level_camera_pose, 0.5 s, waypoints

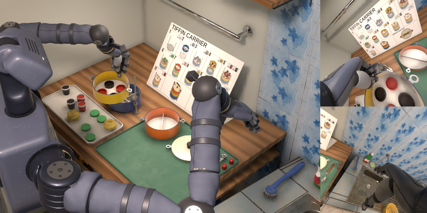R 192 939 1049, 0 100 0, 88 0 47, 96, tips 15 -12 123, 21 106 124, 4 106 125, -13 107 122, -28 104 102. L -167 1112 1586, -9 99 -9, -61 -13 -78, 0, tips 16 -42 124, 20 -54 125, 3 -51 125, -11 -45 120, -28 -50 109. Base. Camera 1332, -1 63 78, 100 1 0
R548735512500600500588500547096t500500500i500500500m500500500r500500500l500500500 L458778646491599491439487422000t500500500i500500500m500500500r500500500l500500500 B500500500

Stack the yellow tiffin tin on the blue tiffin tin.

L464771672486598489423483438000t505463478i500523489m502509496r499500500l500499500
